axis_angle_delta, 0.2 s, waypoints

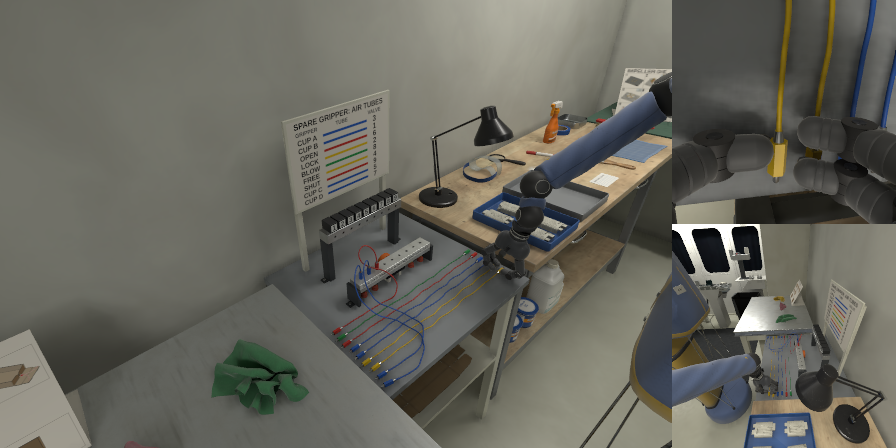R 597 -425 12, 24 -3 -97, 97 -8 24, 14, tips 0 -19 158, 15 18 160, -15 18 160. Base. Camera 176 684 941, 63 -55 -54, -69 -72 -7

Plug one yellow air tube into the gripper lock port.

position: -0.8 0.1 -0.7; rotation: 0.13 0.99 -0.09 4.3; gripper: 1.5; thumb: 0.0 -0.1 0.1; index: 0.0 0.0 0.0; middle: 0.0 0.0 0.1
base: 0.0 0.0 0.1
